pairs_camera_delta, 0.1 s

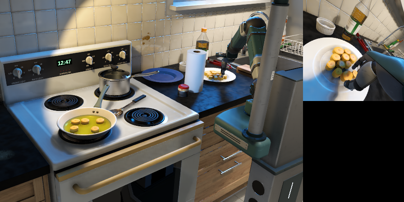R 451 -174 2043, -14 89 43, 14 -41 90, 27, tips 15 18 124, 15 76 125, 7 44 74. Base. Camera 725, 4 -91 -42

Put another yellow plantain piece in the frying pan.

position x=-1 y=+13 z=+6 rotation rx=+0.1 ry=-0.1 rz=+0.1 grip=+1 thumb thumb_x=+0 thumb_y=+0 thumb_z=+0 middle middle_x=+0 middle_y=+0 middle_z=+0 | base forward=+0 left=+0 turn_left=+0.0
